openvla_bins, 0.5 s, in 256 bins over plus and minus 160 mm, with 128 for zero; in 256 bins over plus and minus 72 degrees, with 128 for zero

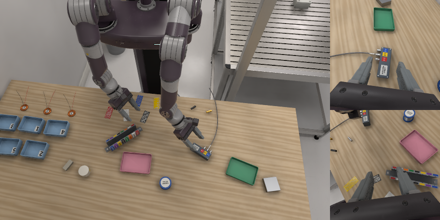R -149 16 1120, 49 68 55, -57 72 -38, 55. L 145 149 1111, 59 69 42, -58 72 -37, 58. Camera 1130, -2 -48 -88

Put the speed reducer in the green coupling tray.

128 128 128 128 128 128 148 128 132 136 128 128 128 158
